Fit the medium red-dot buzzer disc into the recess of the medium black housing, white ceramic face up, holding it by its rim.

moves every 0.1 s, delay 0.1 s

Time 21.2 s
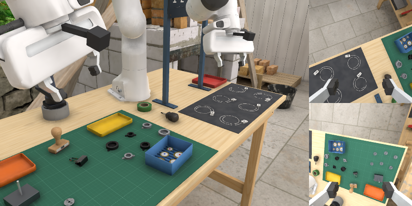C525 R467542359530595507451521416080e348451393 L569562467511589456410490457080e472452518

hold
R505503505502507501500
R512507512506518501500
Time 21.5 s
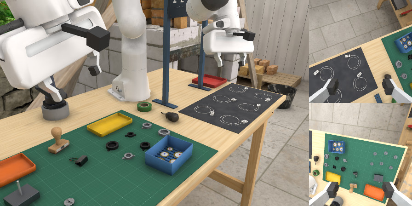C525 R468542360529595507447522418080e349451394 L569562467511589456410490457080e472452518

R518512518509528502500
R521514520511536503460
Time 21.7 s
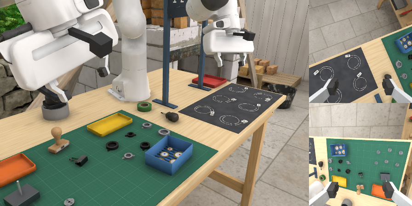C525 R471544363530595507431526433080e353451395 L569562467511589456410490457080e472452518

R521516521512540503460
R520515519512541502460
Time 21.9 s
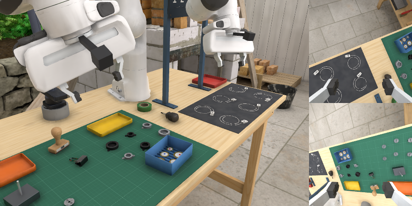C525 R476548368529595507413529460080e359452397 L569562467511589456410490457080e472452518

R518515517512541502500
R516516516513540503460 L500500500
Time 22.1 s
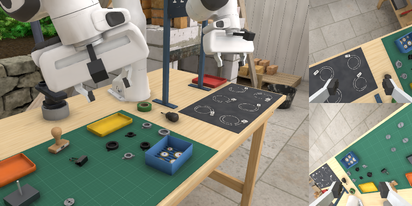C525 R479550371529595506406530484058e362452398 L569562467511589456410490457080e472452518

R515516515513540503460
R515515515513540505460
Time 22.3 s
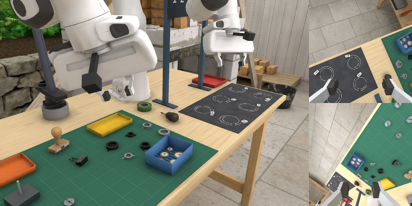C525 R484555375529595507407526525036e369454401 L569562467511589456410490457080e472452518

R514516515513540506500
R513516514512540507500
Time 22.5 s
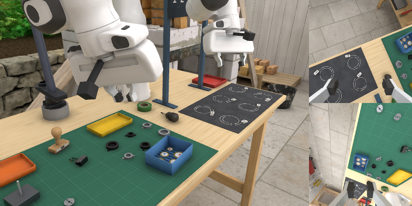C525 R486557378527596508415520548014e372454401 L569562467511589456410490457080e472452518

R513516514512540508500
R513516513512540508500
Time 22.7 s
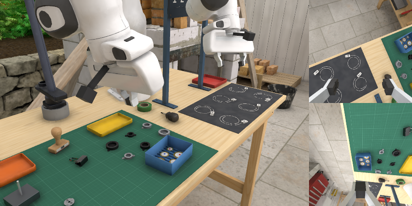C525 R489561381524597509433510574000e376456403 L569562467511589456410490457080e472452518

R512516513511540509500e522510512
R512516513510540509500
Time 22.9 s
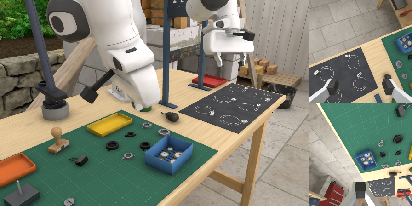C525 R492566384520597511467496594000e384459406 L569562467511589456410490457080e472452518

R513517514509539510500
R512518512509540511500
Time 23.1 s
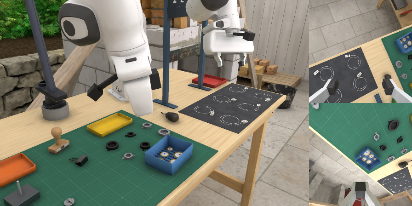C525 R495569387516598513498487599000e389461408 L569562467511589456410490457080e472452518

R512519513508540511500
R512519513507540511500
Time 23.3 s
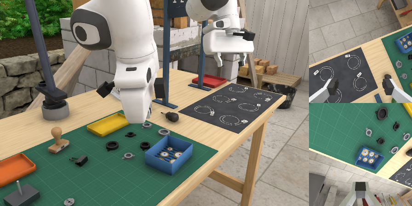C525 R498573390512598515530482594000e394465411 L569562467511589456410490457080e472452518

R512520513506540512500e523518515
R513521512506540513500e523521515
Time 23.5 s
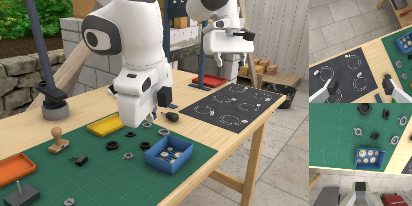C525 R501578393507598517559482579000e399469414 L569562467511589456410490457080e472452518

R513524515505539514500e524524514
R514526514504540515500
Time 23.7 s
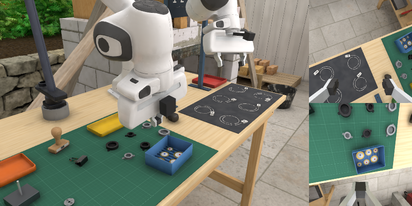C525 R503582395504598519577485562000e401471415 L569562467511589456410490457080e472452518

R514530515503535514500
R514532514502526512500
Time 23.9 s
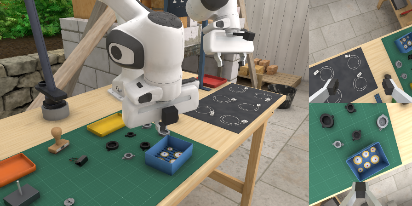C525 R506588398498598521593494536000e407477418 L569562467511589456410490457080e472452518

R512530513502515509500
R509525509502506505500
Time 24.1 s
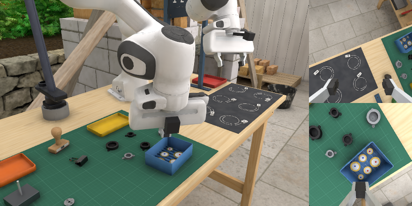C525 R509595402493597523598503519000e412484420 L569562467511589456410490457080e472452518

R505516505
R502506502501499500500
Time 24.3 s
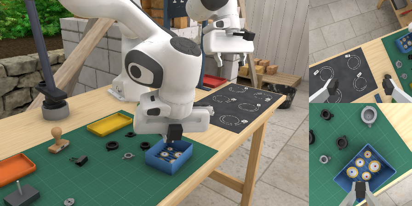C525 R511600403490596524599506516000e416489420 L569562467511589456410490457080e472452518

hold
R500500499
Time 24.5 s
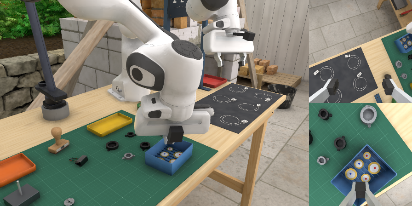C525 R511600404490596525598506517000e417490420 L569562467511589456410490457080e472452518

hold
R500505500
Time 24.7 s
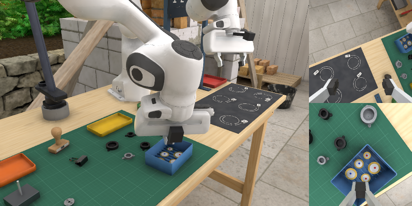C525 R511600403490596525598506517000e417490420 L569562467511589456410490457080e472452518

R500513500
R499519500
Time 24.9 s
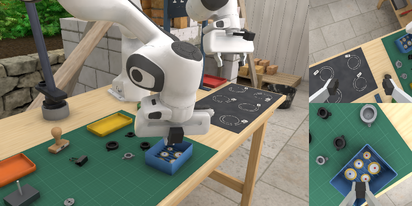C525 R511603404490596525598506517000e418492420 L569562467511589456410490457080e472452518

R499521500
R499519499
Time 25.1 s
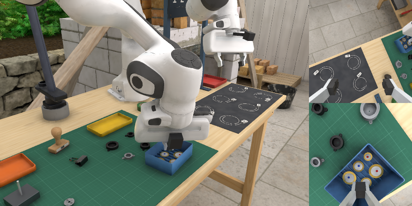C525 R511608404490596525598506517000e419494420 L569562467511589456410490457080e472452518

R499516499
R501510500
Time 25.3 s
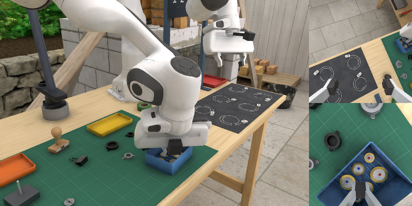C525 R511611403490596525598506517000e420495419 L569562467511589456410490457080e472452518

R500506501
R500503500e501503504
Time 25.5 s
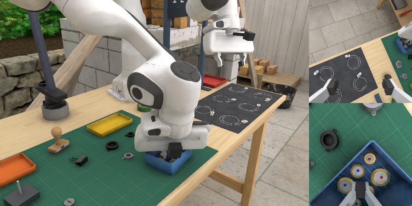C525 R511613404490596525598506517000e420497419 L569562467511589456410490457080e472452518

R500502500
R499502501
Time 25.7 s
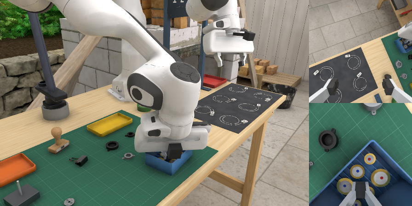C525 R511613403490596525598505517000e421497420 L569562467511589456410490457080e472452518

R497502502
R496502503
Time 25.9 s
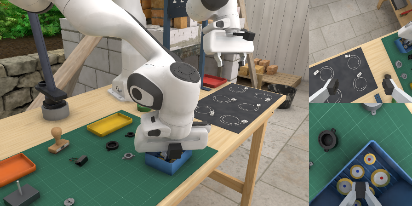C525 R511613404491596525598505517000e421498420 L569562467511589456410490457080e472452518

R495502504
R495502504
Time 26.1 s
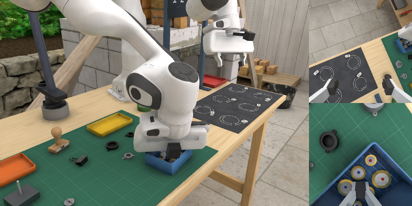C525 R510613404491596525598505517000e420497421 L569562467511589456410490457080e472452518

R495502504
R495502504
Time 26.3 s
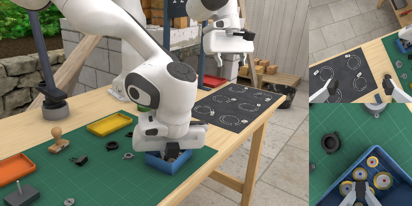C525 R509613405491596525598505517000e420496421 L569562467511589456410490457080e472452518

R495502505
R495502505
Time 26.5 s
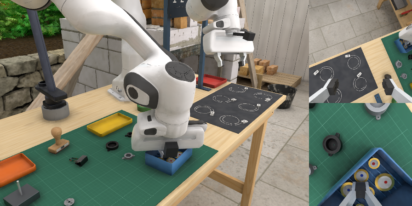C525 R508613406491596525598505517000e419495421 L569562467511589456410490457080e472452518

R495502504
R496501503
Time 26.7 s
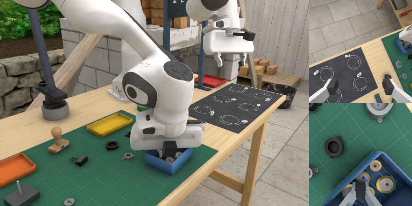C525 R507613406491596525598505517000e419495422 L569562467511589456410490457080e472452518

hold
R499499501
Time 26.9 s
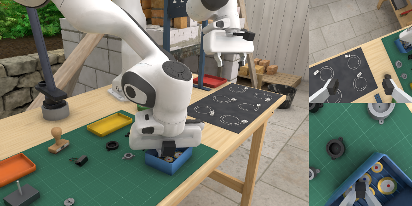C525 R507613407491596525598505517000e419495422 L569562467511589456410490457080e472452518

R499495500
R501493499500504500500
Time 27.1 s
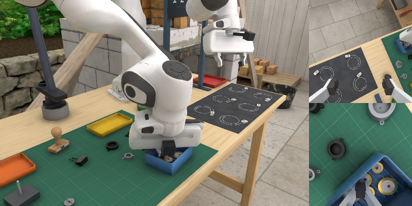C525 R506612407490596525598505517000e418494422 L569562467511589456410490457080e472452518

R503494498499511499500
R504496497499516498500
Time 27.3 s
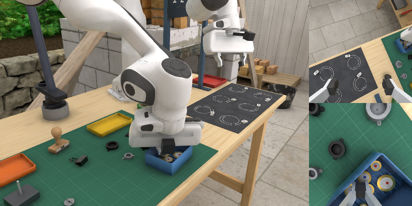C525 R507611406493597525599505509000e418493422 L569562467511589456410490457080e472452518

R504497498499517498500
R504498497500517498500
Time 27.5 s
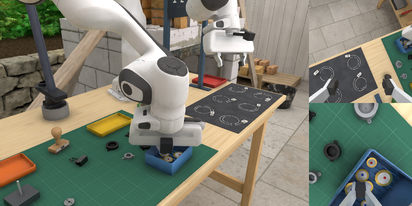C525 R508610406498597525600503495000e417492423 L569562467511589456410490457080e472452518

R504499498501517498530
R504499496501517498500
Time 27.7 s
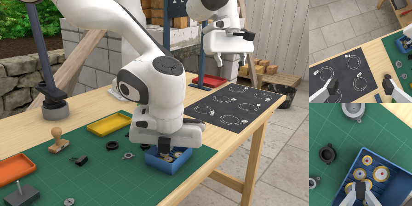C525 R509610405503597526598502482000e417491423 L569562467511589456410490457080e472452518

R503500497501517499500
R503501498501516499500
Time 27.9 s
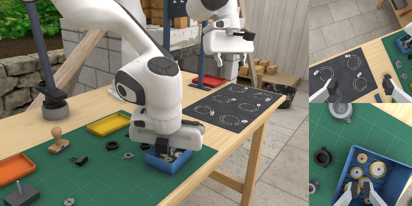C525 R510610405507596526595501469025e416491423 L569562467511589456410490457080e472452518

R503503497501516498500e500502505
R503504497502516498500
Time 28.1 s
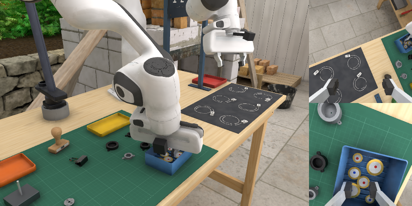C525 R510610404512596525591500457030e416491424 L569562467511589456410490457080e472452518

R503504498503516499500
R503502499502512499500
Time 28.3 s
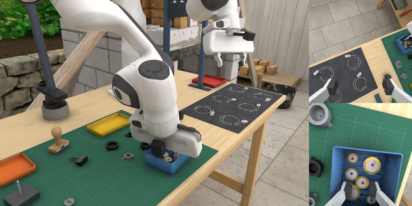C525 R511611403515596526586500449030e416492424 L569562467511589456410490457080e472452518

R501502500
hold
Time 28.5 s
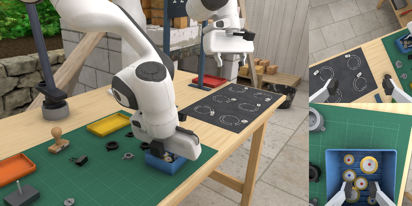C525 R511612403517595526582501443030e417492424 L569562467511589456410490457080e472452518

R500500499500500500500
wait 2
R501501501
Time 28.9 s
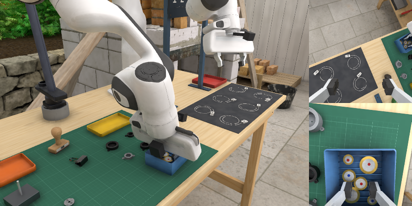C525 R511612403517595526582501442030e417492424 L569562467511589456410490457080e472452518

R501503501
R500504500
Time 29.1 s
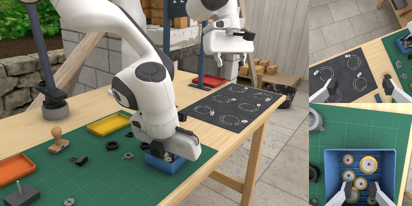C525 R511612403517595526582501442030e417492424 L569562467511589456410490457080e472452518

R500504500
R500503500
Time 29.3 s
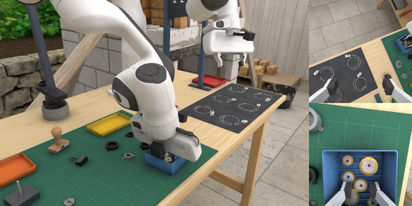C525 R512613403517595526582501442030e417493424 L569562467511589456410490457080e472452518

R500503500
hold
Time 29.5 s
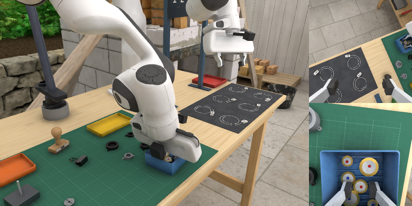C525 R512614403517595526582501443030e417493424 L569562467511589456410490457080e472452518

hold
R499500500500500500496
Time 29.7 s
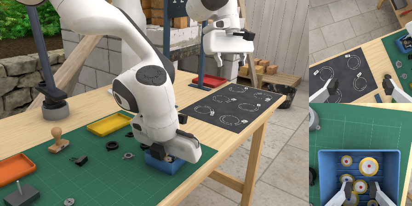C525 R512614403517595526582501443030e417493424 L569562467511589456410490457080e472452518

hold
R500501501
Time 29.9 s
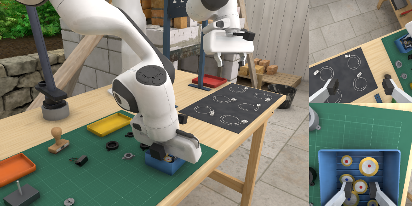C525 R511614403517595526582501443027e417493424 L569562467511589456410490457080e472452518

R500499501500500500495
R500497500
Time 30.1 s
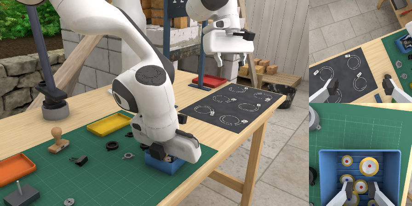C525 R511614403517595526582501443027e417493424 L569562467511589456410490457080e472452518

R501493500
R501488500500500500490
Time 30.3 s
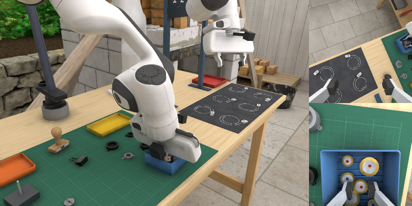C525 R511613403517595526582501443026e417492424 L569562467511589456410490457080e472452518

R500482500
R500478500
